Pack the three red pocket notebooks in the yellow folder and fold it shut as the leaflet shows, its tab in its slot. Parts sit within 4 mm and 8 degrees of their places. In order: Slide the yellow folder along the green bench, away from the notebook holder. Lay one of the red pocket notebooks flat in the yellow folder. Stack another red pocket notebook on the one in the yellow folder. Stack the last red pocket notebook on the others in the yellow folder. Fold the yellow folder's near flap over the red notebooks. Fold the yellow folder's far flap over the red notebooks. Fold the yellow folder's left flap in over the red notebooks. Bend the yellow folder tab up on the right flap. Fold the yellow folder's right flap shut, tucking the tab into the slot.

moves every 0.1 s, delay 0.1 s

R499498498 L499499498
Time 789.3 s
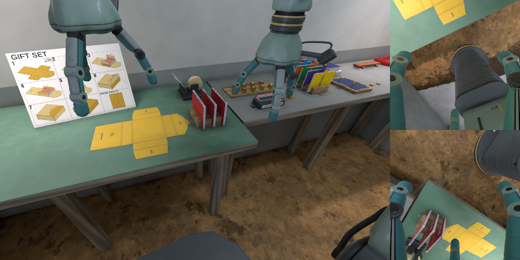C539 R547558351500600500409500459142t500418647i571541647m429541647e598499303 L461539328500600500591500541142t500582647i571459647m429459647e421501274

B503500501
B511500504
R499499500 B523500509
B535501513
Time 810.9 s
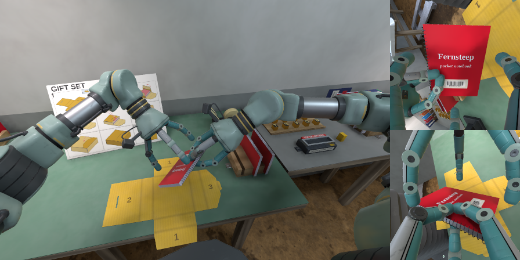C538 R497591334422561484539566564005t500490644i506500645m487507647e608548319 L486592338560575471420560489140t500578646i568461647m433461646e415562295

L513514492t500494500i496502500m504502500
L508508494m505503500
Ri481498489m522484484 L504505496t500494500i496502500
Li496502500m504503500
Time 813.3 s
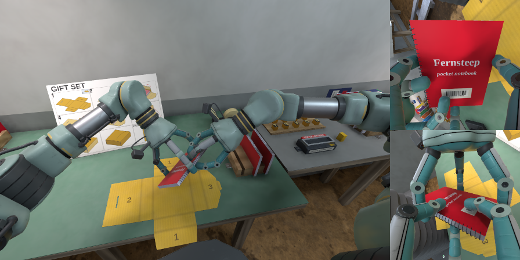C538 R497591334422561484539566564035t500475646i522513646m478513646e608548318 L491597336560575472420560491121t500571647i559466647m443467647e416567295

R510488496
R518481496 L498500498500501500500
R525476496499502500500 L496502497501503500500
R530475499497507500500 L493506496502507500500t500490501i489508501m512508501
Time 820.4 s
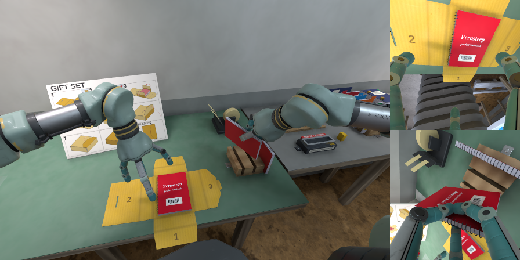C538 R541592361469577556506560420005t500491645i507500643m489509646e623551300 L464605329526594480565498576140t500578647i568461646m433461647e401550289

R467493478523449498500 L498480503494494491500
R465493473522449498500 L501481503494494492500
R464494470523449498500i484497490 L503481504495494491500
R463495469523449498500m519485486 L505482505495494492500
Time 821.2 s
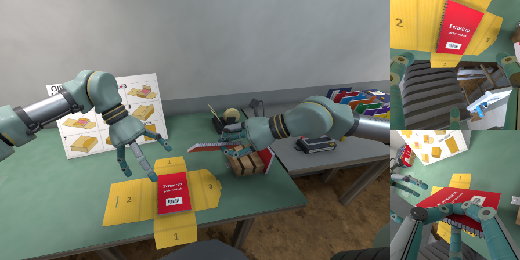C538 R518589347424560526561579496005t500491645i507500643m489509646e625553298 L466594332545585473555498584140t500578647i568461646m433461647e400551290

R464498480521450498500 L517485509495495491500
R463499480519455499500 L519486510495494492500
R464500480516462499500 L521487510495495492500
R467501481512473499500 L523488510496495493500
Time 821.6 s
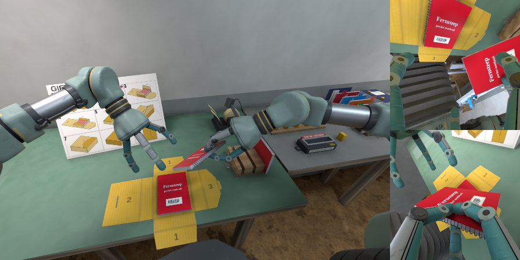C538 R507589340420560498553573544005t500491645i507500643m488508646e617550309 L472590335554579471550498587140t500578647i568461646m433461647e404551291

R472501484508482500500 L523489510496496494500
R480501488505490500500i483498490 L520491508
R488500492 L516493506498498497500
R494499495
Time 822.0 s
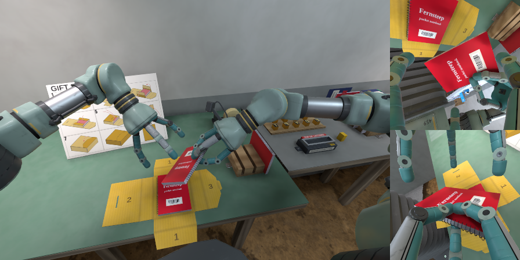C538 R499590335422561485540567563005t500491645i507500643m488508646e609548317 L479587339560574470546499589140t500578647i568461646m433461647e411552294

hold
L501498499
R499498498
hold
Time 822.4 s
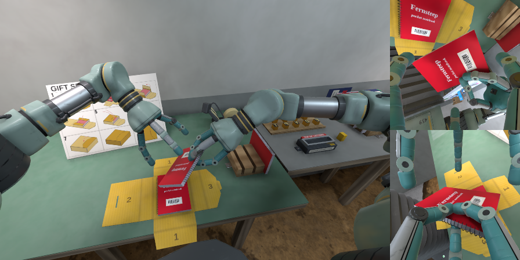C538 R497590334422561484539566564005t500491645i507500643m488508646e608547319 L481586340561573470545499589140t500578647i568461646m433461647e413552295

hold
L503501497501500501500
L506505495502500501500
L512510492504500502500
L516516490506500502500
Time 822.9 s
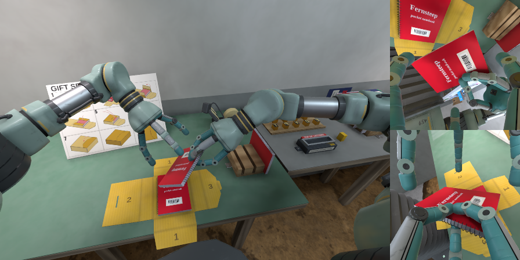C538 R497590334423561484539566564005t500491645i507500643m488508646e608547319 L482587340561573470545499589140t500578647i568461646m433461647e413552295

L519519489506500503500
L519520489506500503500
L516517491
L512513493t500496500i496502500m503502500
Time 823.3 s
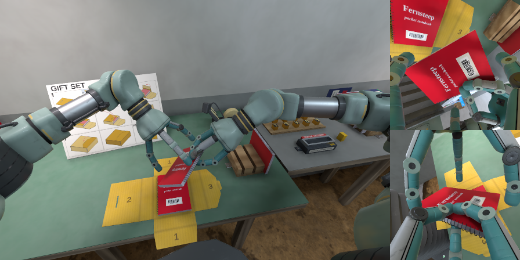C538 R497590334422561484539566564005t500491645i507500643m488508646e608547319 L487592337559577474545495589140t500578647i568461646m433461647e412556295

Ri483499490m519484486 L507508495t500495500i495503500
L504505496m503502500
Lt500497500i496502500m503502499
Lt500498500i496502500m503502499
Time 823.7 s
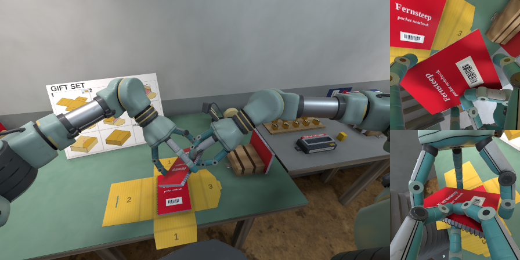C538 R497590334422561484539566564005t500491645i507500643m488508646e608547319 L490596336558578476545494589131t500574647i563464647m436463647e412558295

Lt500498500i496502500m503502500
Lt500497500i499500500m504502500
Lt500497500m501500500
Lt500500501i497502501m503501501
Lt500496501i490506502m508504502
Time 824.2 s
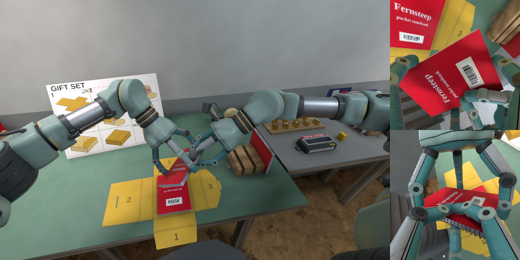C538 R497590334422561484539566564005t500491645i506500643m488508646e608547319 L490596336558578476545494589126t500571647i561465646m439465646e413559295

Lt500492501i485509502m514508502
Lt500489501i483509502m515509502
hold
Rt500509495i487500493m515488490 Lm514507502
Rt500503498i495500498m505495497
Rt500499500i501500500m499500500
Rt500498500i502501500m498501500
Rt500497500i503502500m498501500
Rt500496500i503503500m497502500
Rt500490501i512510502m491504500
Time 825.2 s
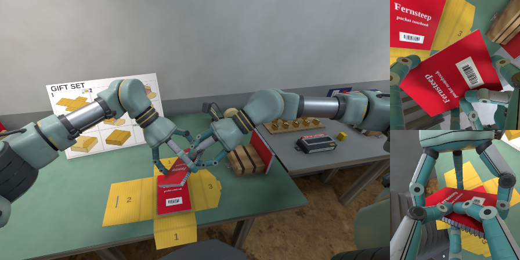C538 R497590334422561484539566564010t500488645i509501643m486510647e608547319 L490596336558578476545494589122t500569647i560466647m440466647e413559295

Rt500490501i511510503m493503500
Rt500491501i510508503
Ri505504502m499500500
Ri502502501
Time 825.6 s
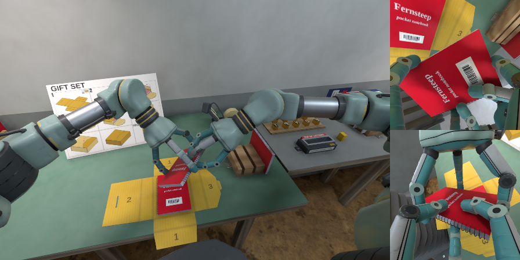C538 R497590334422561484539566564030t500477646i519510646m479513647e608547319 L490596336558578476545494589122t500569647i560466647m440466647e413559295

R500498498
R502496498i501501500
R508491497
R514485496 L499499498
R523479495500501500500 L496502498500499501500
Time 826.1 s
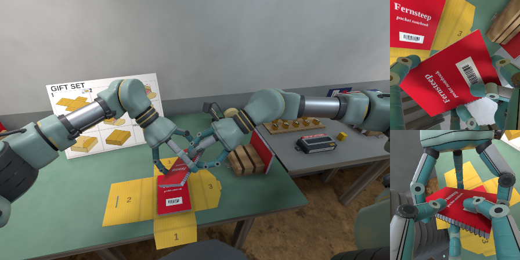C538 R498590334422561484539566564034t500475646i521512646m479513647e609547318 L490596336558578476545494589122t500569647i560466647m440466647e413559295

R529476496498504500500 L492506498501498502500e497505499
R534478500496510500500 L488512497501495506500i484507502m515507502e494508497
R536482506493517501500 L484516497501491509500e490505496
R536487511489526502500 L483519497500487514500e490501495
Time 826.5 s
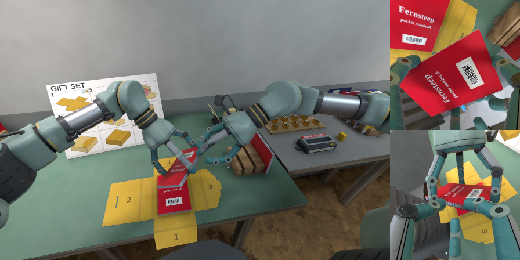C538 R505584334422561486541567562034t500475646i522512646m479513647e615548311 L489598336557579477544494590122t500569647i560466647m440466647e411560294

R536492515485533502500 L482521497500483517500
R536496517482540503500 L484521498501481520500
R536498518480545503500 L486522498501480521500
R536501518479548503500 L488522498501479522500
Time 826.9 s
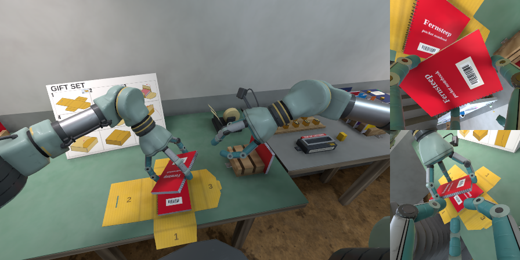C538 R517581338419559502555575537034t500475646i522512646m479513647e624551299 L483605336547587485530500595122t500569647i560466647m440466647e408560293

R536502520479550503500 L489522499501479522500
R536504522479550503500 L491522499501479522500
R537505524478550503500 L493523500501480522500
R537507526478550503500e502505491 L495522500501480521500
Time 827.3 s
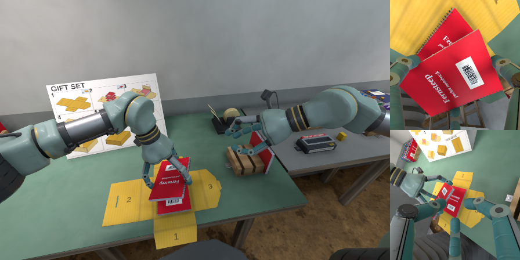C539 R531585346426560530560580490034t500475646i522512646m479513647e632558289 L482615337528596494509503600122t500569647i560466647m440466647e412560295

R537509526478551503500 L497522500501482519500
R536511525479551503500 L499520500501485516500
R534512522479551503500 L499517501501489512500
R533514519479551503500 L499512500501493508500
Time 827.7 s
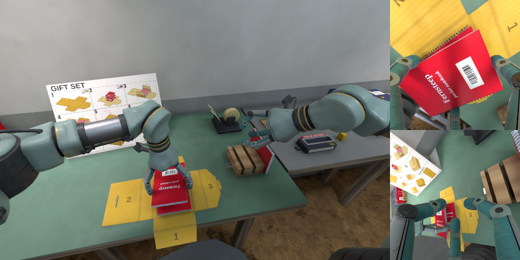C539 R542588355445567549540573445034t500475646i522512646m479513647e632559286 L480623338508600499489502599122t500569647i560466647m440466647e418558298

R532516516479551503500 L499507500
R531518514480549503500 L499503499500498502500
R531519514481545503500
R531521514484538502500
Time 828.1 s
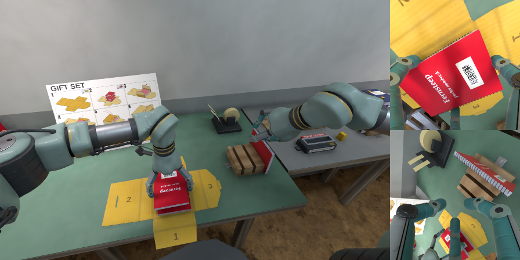C539 R553593361470578556501559419034t500475646i522512646m479513647e630557292 L480626338501600500482500598122t500569647i560466647m440466647e421558299

R530521514487531501500
R525518512491522501500
R519514509494514500500
R511508505
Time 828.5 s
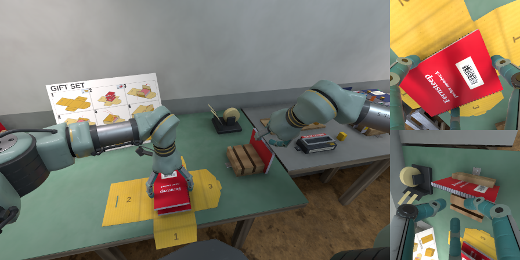C539 R563600365488585551469545416034t500475646i522512646m479513647e628556296 L480626338501600499482501598122t500569647i560466647m440466647e422558299

Li483506502m515506502
R502500500500501500500
hold
R500498499
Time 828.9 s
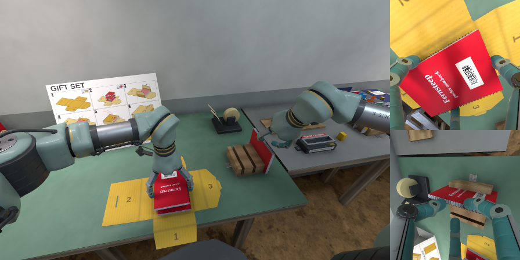C539 R566603367491587549464543417034t500475646i522512646m479513647e628556296 L480626338501600499482501598122t500569647i560465647m440466647e422558299

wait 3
R499502499 L500501499
R499508499 L500504499
R499517499 L499509499
R499524499t500503500i497498500m503498500 L499513499501500501500
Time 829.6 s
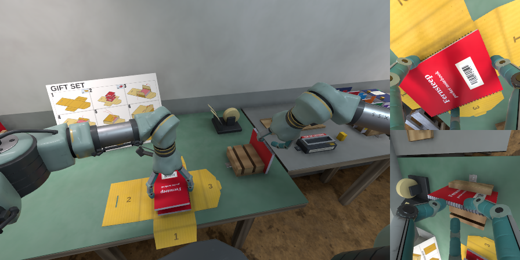C539 R566604367491587549464543417034t500475646i522512646m479513647e628556296 L480627338501600499482501598122t500569647i560465647m440466647e422559299

R499525498t500504500i496498500m504497500 L499515498
R499523498i496498500m504497500 L499514498
R499516498t500504500i496498500m504497500 L500511498i484508502m516506502
R500510498t500504500i496498500m504497500 L499507499t500494501i488506502m512504502
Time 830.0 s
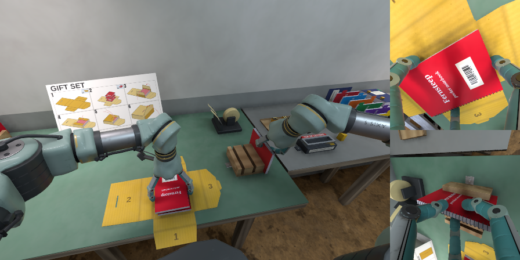C539 R566612367491587549464543417026t500479646i518510646m482510647e628557296 L480632338500600500482500598122t500569647i560465647m440466647e422561299

Ri496498500m505498500 Lt500498501i496502501m504501501
Rt500504501i496498500m505498500 L499501499t500501500i500499500m499500500
Rt500504501i496498500m505498500 Lt500502500i501499500m498499500
Rt500504500i496498500m501500500 Lt500503500i502498500m497499500
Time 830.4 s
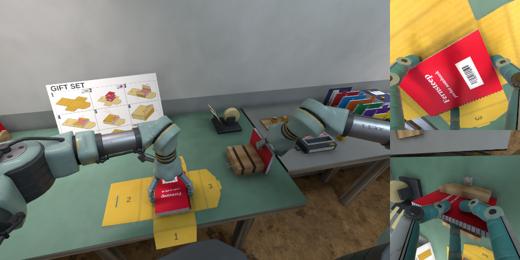C539 R566614367491587549464543417017t500483647i514508647m487508647e628557296 L480633338500600500482500598125t500570647i561465647m438465647e422563299

Rt500506500i495497500 Lt500504500i503498500m497498500
Rt500503499i499500499m503498498 Lt500507500i506497500m495497500
Rt500507496i492496495m512493494
Rt500511493i485492490m520488488
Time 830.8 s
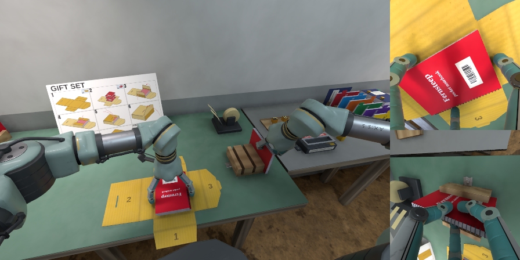C539 R566614367491587549464543417013t500487647i512506647m486508647e628557296 L480633339500600500482500598137t500576647i566462647m433462647e422563299

Ri486493492m519489489
Ri489497494
Ri492501497m519488489 L500498498
L500496498
L499491498
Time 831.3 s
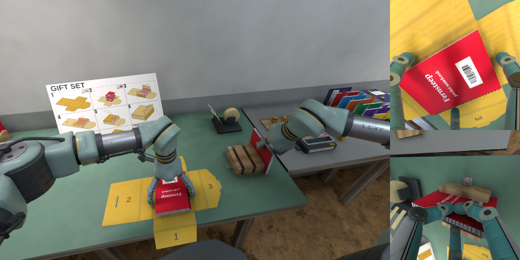C539 R566614367491587549464543417006t500489645i508502643m488508647e628557296 L480633338500600500482500598141t500578647i568461647m432461647e422563299

Ri491502496m518487488 L498485498499499500500
R499497499 L494477497498497499500
R499495499t499510495i490502496m519486487 L490472496496493498500
R499489499t499510495 L485470494494489497500
